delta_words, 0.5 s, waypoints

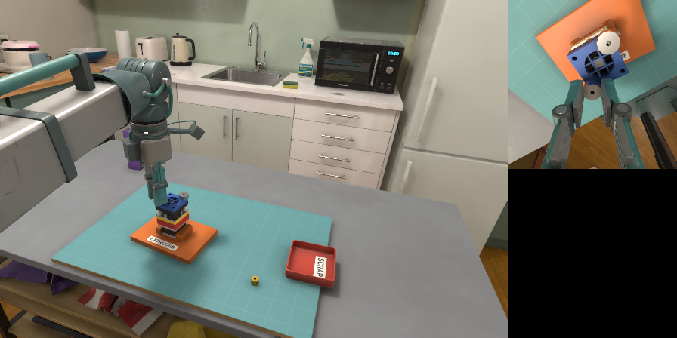R -181 348 532, 0 100 0, 61 0 -80, 19. Camera 1271, 2 47 88, 100 -4 0

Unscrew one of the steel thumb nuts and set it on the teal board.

R up 5 ccw 26 close 6
